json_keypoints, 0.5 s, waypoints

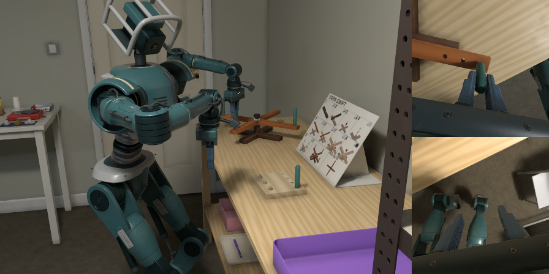R 332 -121 172, 0 1 -100, 33 -95 -1, 58. L 223 494 165, 0 1 -100, -27 -96 -1, 17. Base. Camera 781 -1296 659, -35 89 -31, 93 36 -3
{"right": {"points": [331.7, -122.0, 291.8, 319.1, -84.5, 172.0, 344.5, -157.9, 171.6]}, "left": {"points": [222.9, 492.8, 284.7, 218.0, 475.9, 164.5, 228.0, 511.3, 164.8]}, "base": [0.0, 0.0, 0.000]}

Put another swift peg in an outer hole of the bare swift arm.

{"right": {"points": [331.8, -122.0, 291.7, 319.3, -84.7, 171.9, 344.6, -158.0, 171.6]}, "left": {"points": [222.9, 492.9, 279.5, 220.3, 484.1, 159.5, 225.7, 503.3, 159.6]}}
